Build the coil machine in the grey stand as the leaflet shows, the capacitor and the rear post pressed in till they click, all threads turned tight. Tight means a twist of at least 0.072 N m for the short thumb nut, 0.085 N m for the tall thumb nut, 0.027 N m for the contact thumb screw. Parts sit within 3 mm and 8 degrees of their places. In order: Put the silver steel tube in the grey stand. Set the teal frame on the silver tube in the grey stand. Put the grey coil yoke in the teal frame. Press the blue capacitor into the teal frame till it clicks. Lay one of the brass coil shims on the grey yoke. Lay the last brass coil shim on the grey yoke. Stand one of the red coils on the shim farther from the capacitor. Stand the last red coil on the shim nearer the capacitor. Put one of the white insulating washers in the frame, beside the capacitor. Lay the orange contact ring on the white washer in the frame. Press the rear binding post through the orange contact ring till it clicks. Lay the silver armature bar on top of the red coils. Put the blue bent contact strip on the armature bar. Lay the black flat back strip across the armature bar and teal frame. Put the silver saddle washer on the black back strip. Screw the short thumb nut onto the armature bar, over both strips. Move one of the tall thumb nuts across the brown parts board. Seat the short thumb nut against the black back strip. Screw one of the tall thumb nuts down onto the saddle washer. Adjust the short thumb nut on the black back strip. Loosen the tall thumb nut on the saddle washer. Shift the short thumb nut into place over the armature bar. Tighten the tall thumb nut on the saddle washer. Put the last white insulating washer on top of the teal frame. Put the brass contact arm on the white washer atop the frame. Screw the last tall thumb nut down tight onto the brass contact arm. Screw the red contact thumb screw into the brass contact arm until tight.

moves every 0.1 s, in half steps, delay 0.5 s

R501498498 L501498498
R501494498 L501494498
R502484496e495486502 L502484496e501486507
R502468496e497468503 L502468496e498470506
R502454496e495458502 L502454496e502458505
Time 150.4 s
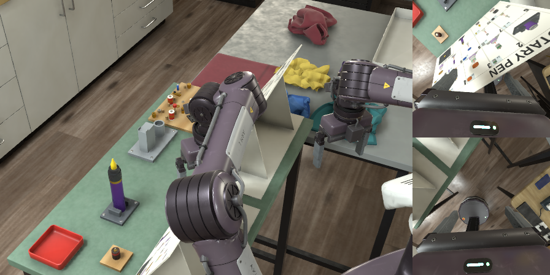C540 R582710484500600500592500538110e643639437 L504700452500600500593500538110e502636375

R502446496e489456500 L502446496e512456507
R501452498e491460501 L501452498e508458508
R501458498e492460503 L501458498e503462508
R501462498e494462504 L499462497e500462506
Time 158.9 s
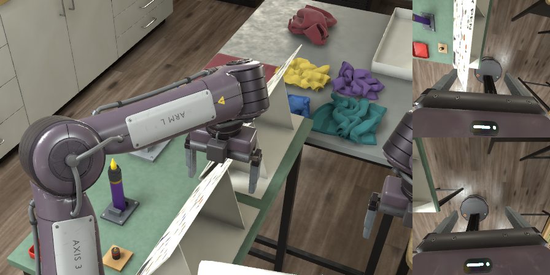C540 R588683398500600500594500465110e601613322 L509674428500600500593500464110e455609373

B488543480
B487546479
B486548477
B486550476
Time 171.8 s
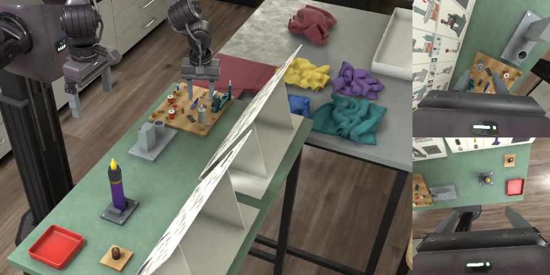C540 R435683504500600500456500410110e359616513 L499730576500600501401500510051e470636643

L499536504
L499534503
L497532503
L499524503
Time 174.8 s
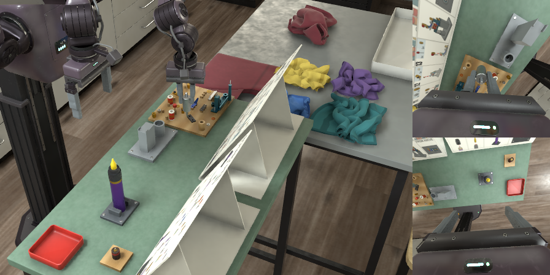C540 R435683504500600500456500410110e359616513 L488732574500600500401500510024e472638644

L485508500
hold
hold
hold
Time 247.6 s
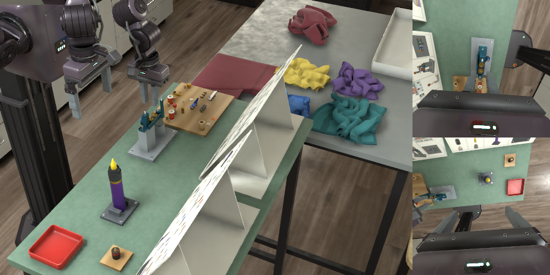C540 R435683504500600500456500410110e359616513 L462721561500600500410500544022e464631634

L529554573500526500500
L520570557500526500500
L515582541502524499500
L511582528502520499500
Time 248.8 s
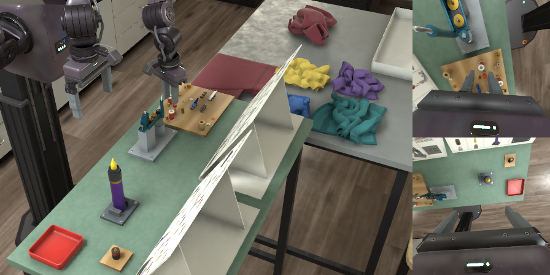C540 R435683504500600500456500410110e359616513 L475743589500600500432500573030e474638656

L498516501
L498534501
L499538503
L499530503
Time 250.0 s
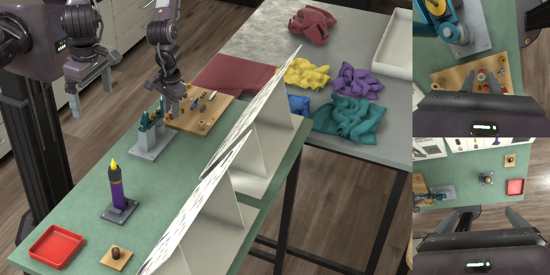C540 R435683504500600500456500410110e359616513 L475755590500600500433500574030e477645653

hold
hold
hold
L499476503500500500490
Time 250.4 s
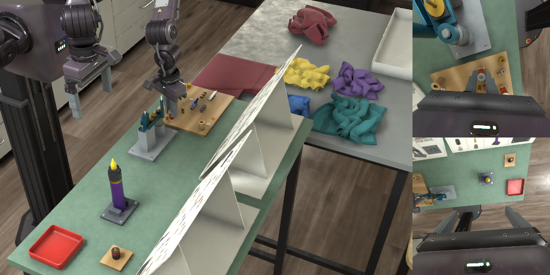C540 R435683504500600500456500410110e359616513 L474755590500600500433500574018e477645653

L499450503e489474512
L498424501e480458517
L497406499e477454520
L496398493e473454515
L491398484501500502500e472456505
L487402471e471460488
L480410456e470464470
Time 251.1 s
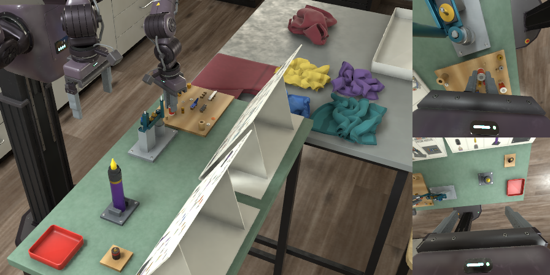C540 R435683504500600500456500410110e359616513 L475748590500600500433500574017e476642654

L473428439e472470450
L467448429e473480435
L467476429e480494431
L471502436e486506435
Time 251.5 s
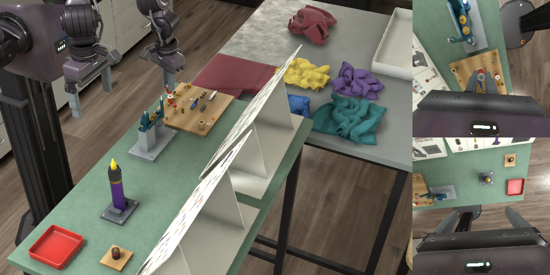C540 R435683504500600500456500410110e359616513 L474728588500600500433500574017e470631658

L480526458
L492544482
L497556499
L499560504
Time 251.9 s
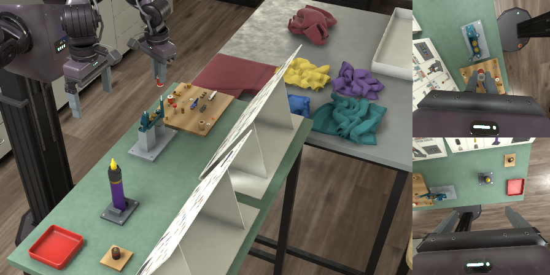C540 R435683504500600500456500410110e360616513 L467711573500600500433500574017e463624649

L499548504
L499532503
L498516501
L497504503
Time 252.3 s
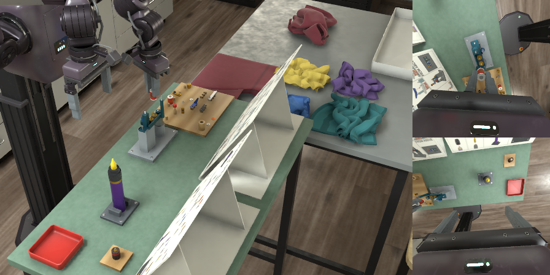C540 R435683504500600500456500410110e360616513 L464718564500600501433499574017e462627638

hold
hold
L501500504
L501502504
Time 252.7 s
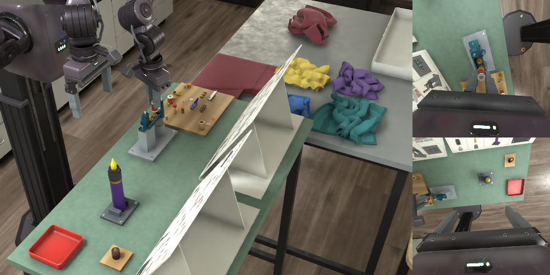C540 R435683504500600500456500410110e359616513 L464727564500600500433500574017e466633636

L499504503
L497506503
L497506505
L499506504
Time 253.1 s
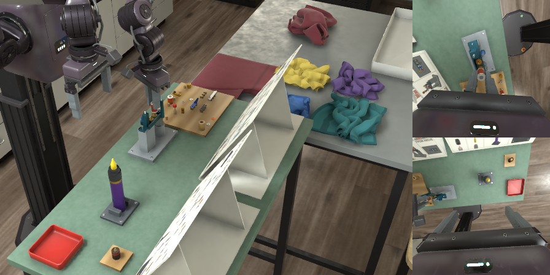C540 R435683504500600500456500410110e359616513 L464728564500600500433500574017e466633636

L499506503
L499506503
L501504502
L499504503
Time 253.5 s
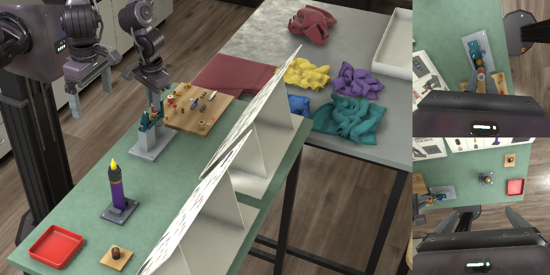C540 R435683504500600500456500410110e359616513 L464730564500600500433500574017e466634636

L499504503
L499504503
hold
hold
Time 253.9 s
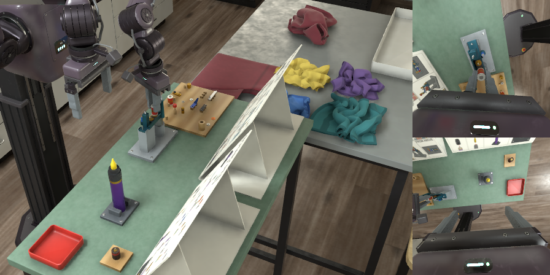C540 R435683504500600500456500410110e359616513 L464731564500600500433500574017e467634635

L499498503497500499510
L499498503497500499508
L499498503500502500500
hold
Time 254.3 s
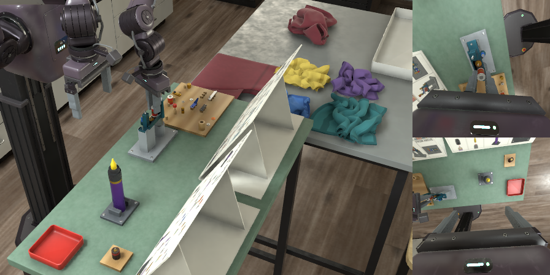C540 R435683504500600500456500410110e359616513 L464732564500600500433500574017e467635635

L499496504500500500500
L499478504e490486503
L499454503
L497436503
L500430506500500500505
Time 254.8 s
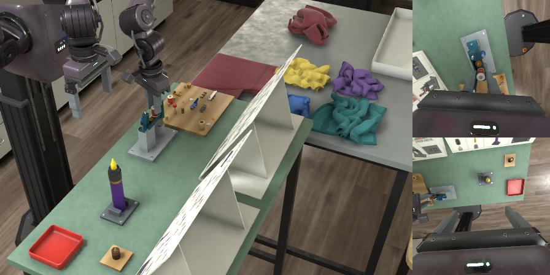C540 R435683504500600500456500410110e360616513 L464732564500600499433500574026e467635635

L504442520500498500500
L506462538500494500500
L511492562500490500500
L515518581500486500500e520506565
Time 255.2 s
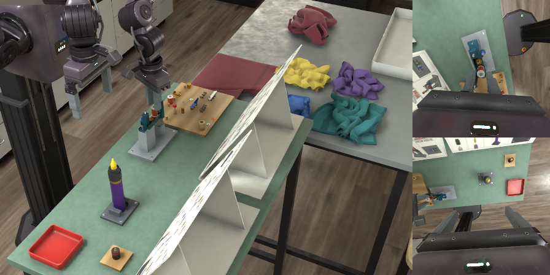C540 R435683504500600500456500410110e359616513 L464727564500600500433500575025e465632636

L516538589500482500500e524514570
L514548590500480500500e526524569
L514554586500478500500e525530566
L513558582500476500500e521534560
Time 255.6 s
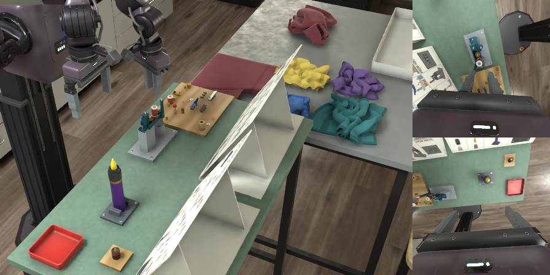C540 R435683504500600500456500410110e360616513 L465715568500600500432500573030e463627643

L512562578500478500500e517536555
L512566572500480500500e515538548
L510562560502484499500
L507558548502488499500
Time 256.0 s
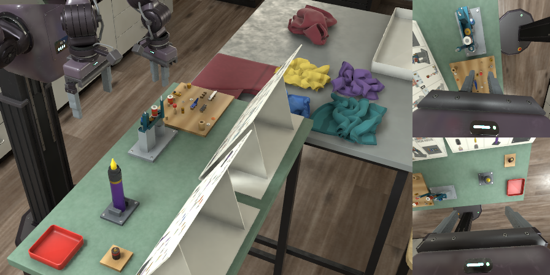C540 R435683504500600500456500410110e360616513 L468722587500600499423501564030e469630659

L503550530500494500500e514538519
L501538516500498500500e516540512
L500520508500498500500e511526503
hold
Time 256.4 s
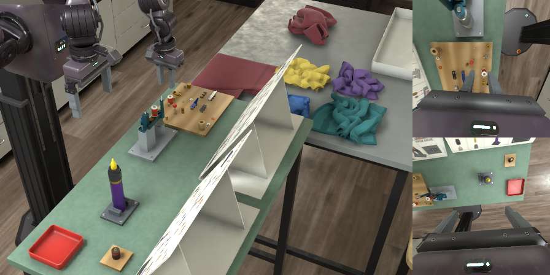C540 R435683504500600500456500410110e359616513 L471736603500600499413501550030e473637673

hold
hold
hold
hold
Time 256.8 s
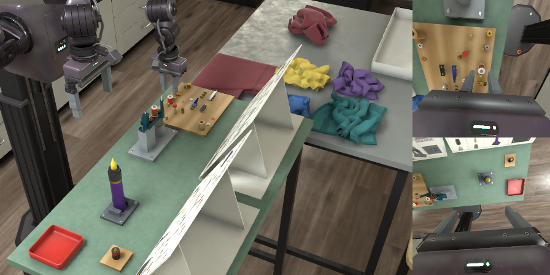C540 R435683504500600500456500410110e360616513 L473748611500600500410500544030e476646677

L498498501
L497498499
hold
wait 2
L496514501
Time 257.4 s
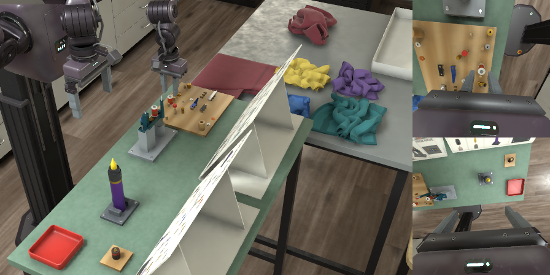C540 R435683504500600500456500410110e359616513 L473748611500600500410500544030e476646678

L496528501
L499530503
L499524503
L499512503
hold
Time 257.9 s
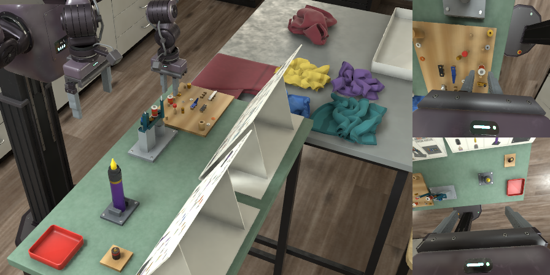C540 R435683504500600500456500410110e360616513 L473748610500600500410500544030e476646677

L498498501
L498498501500500500483
hold
hold
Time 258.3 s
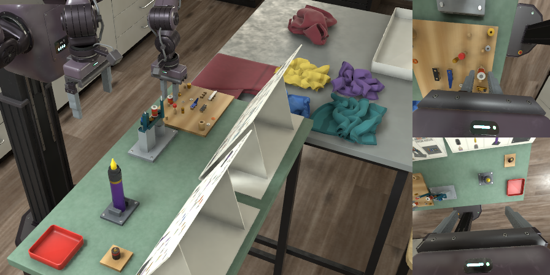C540 R435683504500600500456500410110e360616513 L473754611500600500410500544030e478650676

hold
hold
hold
hold
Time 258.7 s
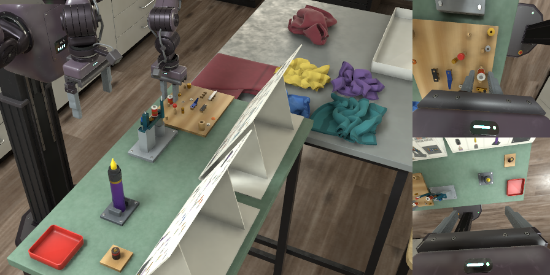C540 R435683504500600500456500410110e359616513 L472755611500600500410500544030e478650675

hold
L498476501500500500490
L497452497
L494434481
L490422461e488458474
L487420445e487454458
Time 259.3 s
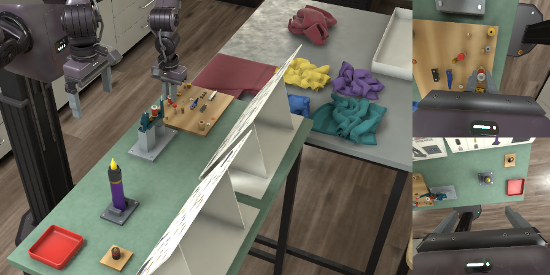C540 R435683504500600500456500410110e360616513 L473755611500600500410500544018e478650675

L484422436e486458450
L483424432
L483428428
L481434426e470452432
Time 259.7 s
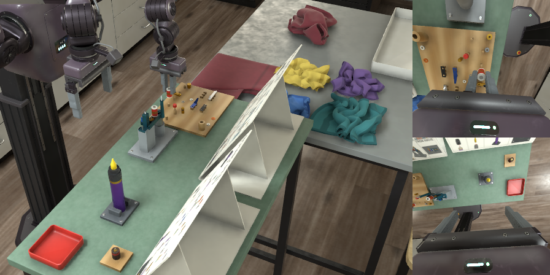C540 R435683504500600500456500410110e359616513 L472744607500600500410500544018e476646676

L480436424e461450430
L480440418e466466427
L480452416e471482421
L481472420e473492422
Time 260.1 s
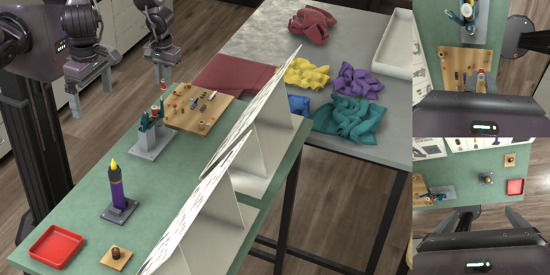C540 R435683504500600500456500410110e360616513 L469728595500600500410500544018e473636666

L484494430
L488526449
L492552469
L496562489497500499500
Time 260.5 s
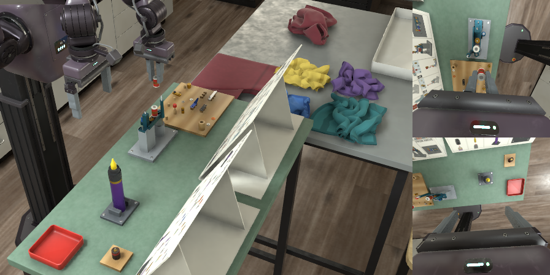C540 R435683504500600500456500410110e360616513 L465713575500600500410500544018e466627651

L498560501
L499548504
L499532503
L497516503
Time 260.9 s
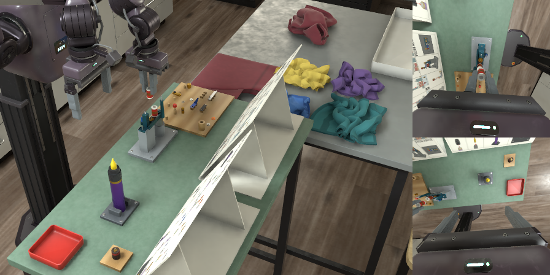C540 R435683504500600500456500410110e360616513 L461715560500600501410499544018e461627635

hold
hold
hold
hold
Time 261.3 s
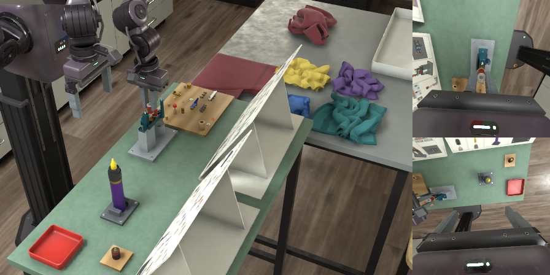C540 R435683504500600500456500410110e360616513 L462727559500600500410500544018e465634632

hold
hold
L499498504
hold
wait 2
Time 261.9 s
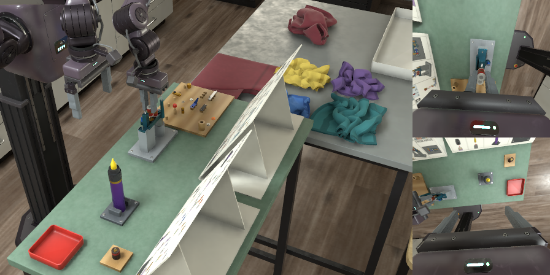C540 R435683504500600500456500410110e359616513 L461728559500600500410500544018e465635631

L499500503
L500504500
L501506502
L499506503
L499506503
L499506504
L499504504
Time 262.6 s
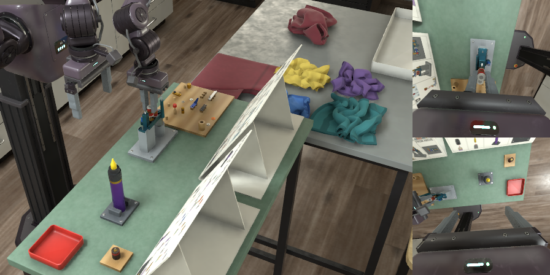C540 R435683504500600500456500410110e359616513 L461729559500600500410500544018e466635632

L499504503
L499506503
L499506503
hold
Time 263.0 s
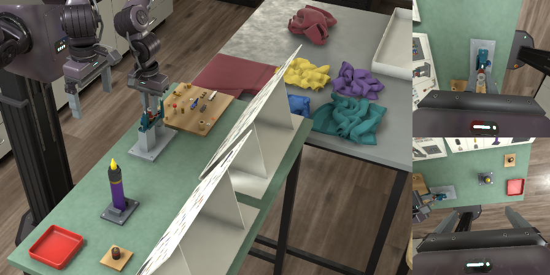C540 R435683504500600500456500410110e359616513 L462730559500600500410500544018e466636631

L499500504
Le494496495
hold
hold
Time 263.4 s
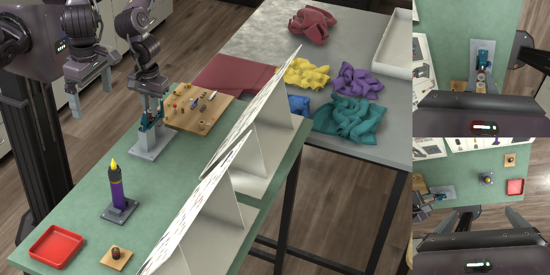C540 R435683504500600500456500410110e359616513 L461732559500600500410500544018e466637631

hold
L499500503500500500510
L499500503500500500507
hold
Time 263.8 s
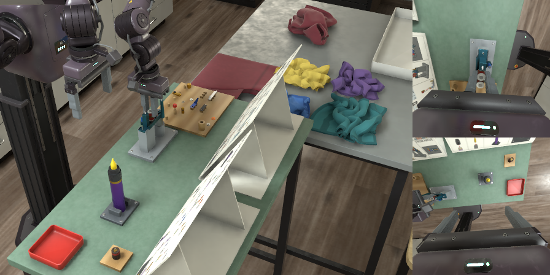C540 R435683504500600500456500410110e359616513 L462732559500600500410500544018e466637631

hold
hold
L499498503
L499486503
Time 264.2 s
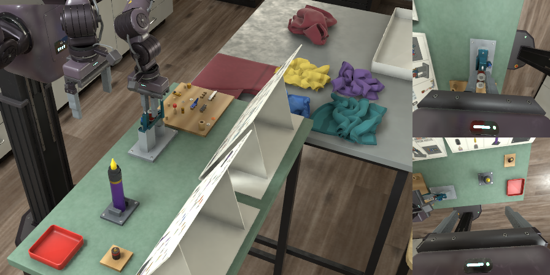C540 R435683504500600500456500410110e360616513 L462732559500600500410500544018e466636630

L499462503
L500440506500502500500
L504424513500508500500
L512430530500520500500
L526454555500532500500
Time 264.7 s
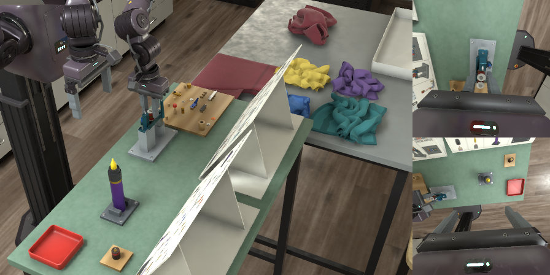C540 R435683504500600500456500410110e360616513 L462732559500600500410500544025e466636630

L539484576500544500500e504476566
L544510587501554502500e507484569
L542526585501560502500
L538536580500562500500
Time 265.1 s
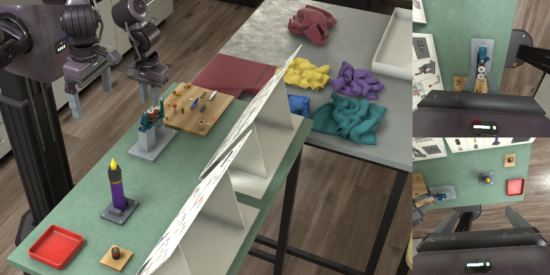C540 R435683504500600500456500410110e359616513 L462720560500600500412500547025e463631634

L536540575499562498500
L532544569500562500500
L532548569500564500500e520526544
L532550569500564500500e533548551
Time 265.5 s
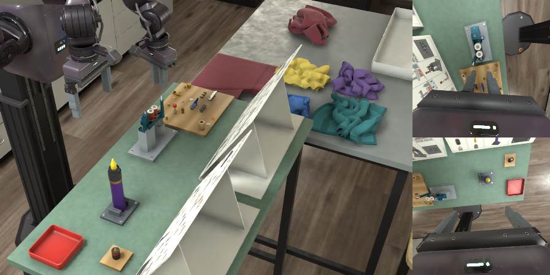C540 R435683504500600500456500410110e360616513 L470716575500600500431500573025e464625648

L533556571500562500500e536564556
L535562573500560500500e532568555
L531564566502554499500e525564547
L526560555499544498500e517558541
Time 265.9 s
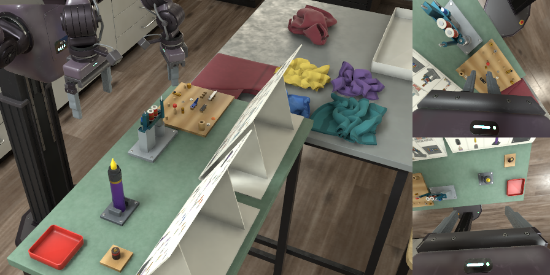C540 R435683504500600500456500410110e359616513 L478725591500600499472500596025e466627661

L519554540499530498500e514554531
L510544526500516500500e512542517
L505530515500508500500
L502512506
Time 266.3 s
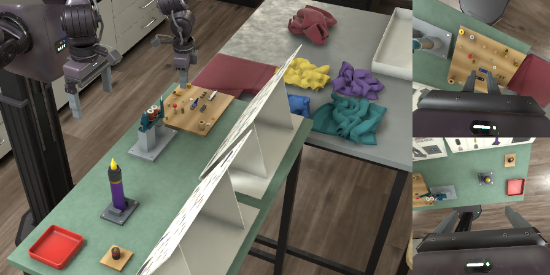C540 R435683504500600500456500410110e359616513 L486738606499600500520501598025e473639674

hold
hold
hold
hold
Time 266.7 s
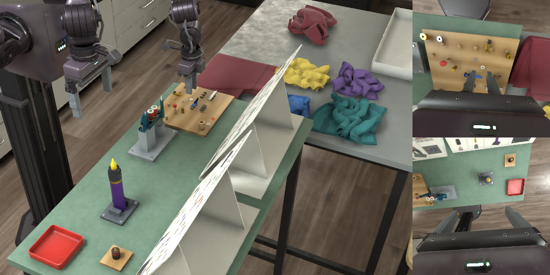C540 R435683504500600500456500410110e359616513 L491750616499600500543501590025e476650682

hold
L497498499
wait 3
L498516501
L498530501
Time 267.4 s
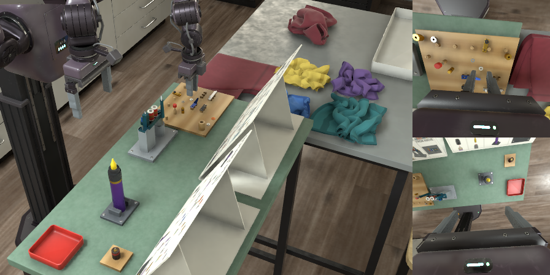C540 R435683504500600500456500410110e359616513 L491752616500600500544501590025e476651682

L498532501
L498526501e508522493
L498516501e507522496
L499508503e505520496
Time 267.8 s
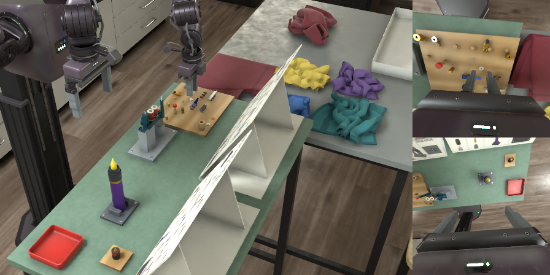C540 R435683504500600500456500410110e359616513 L491752616500600500544501590025e477651682

L498504501
L497504503
hold
hold
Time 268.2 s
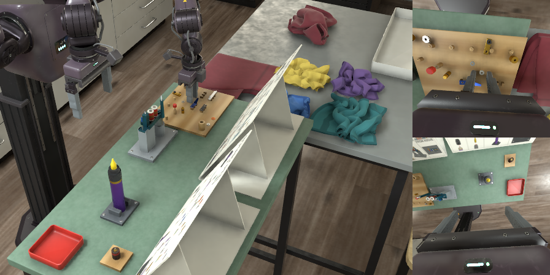C540 R435683504500600500456500410110e360616513 L491759616499600500544500590025e478655681

L497504503502500499491
hold
hold
L497504503
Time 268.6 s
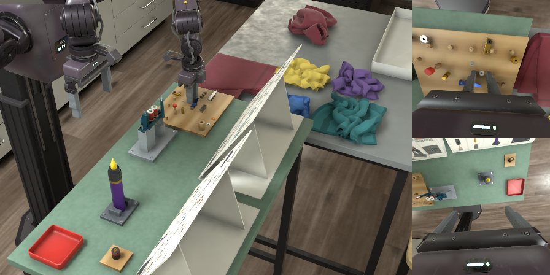C540 R435683504500600500456500410110e359616513 L491759616500600499544500590025e479657681

hold
hold
L497504503500500500497
hold
L497504505500500500497
